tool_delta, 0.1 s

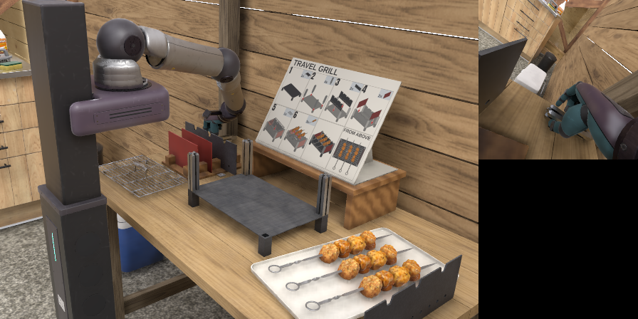R -103 664 1888, -12 98 17, -55 -21 81, 19, tips 15 23 125, 15 71 126, 6 43 74, -10 40 66, -22 39 60. Base. Camera 686, 1 37 93, 100 -2 0

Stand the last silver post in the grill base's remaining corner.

R500500500500500500490t500507500i500494500m500500500r500500499l501500500
